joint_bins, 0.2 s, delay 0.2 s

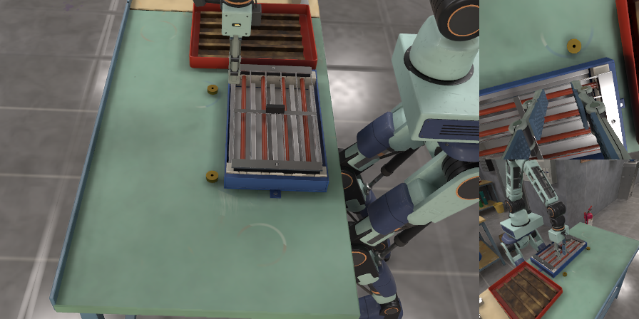R joints 1 26 -3 112 3 42 -7, 475 -28 108, 0 1 -100, 1 -100 -1, 38. Torso joints 329. Base. Camera 476 982 941, -2 -66 -75, -100 -2 4

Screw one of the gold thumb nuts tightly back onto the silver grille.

133 143 128 117 129 123 123 70 128 128 128 128
